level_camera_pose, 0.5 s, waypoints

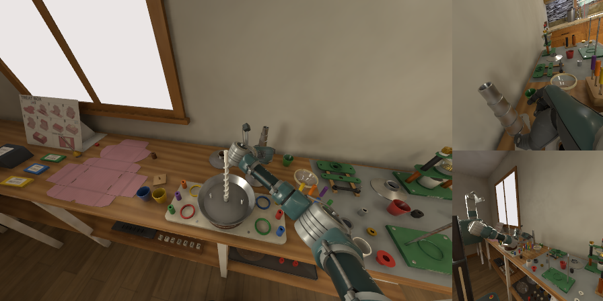R 176 476 549, 16 59 79, 98 0 -20, 43, tips 15 7 124, 15 87 125, 6 43 74, -10 40 66, -22 39 60. Base. Camera 606, 0 66 75, 100 0 0
R544619387516559579598500480043t500500500i500500500m500500500r500500500l500500500 B500500500

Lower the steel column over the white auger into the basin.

R546626396516559579598500480032t500507500i500493500r500499499
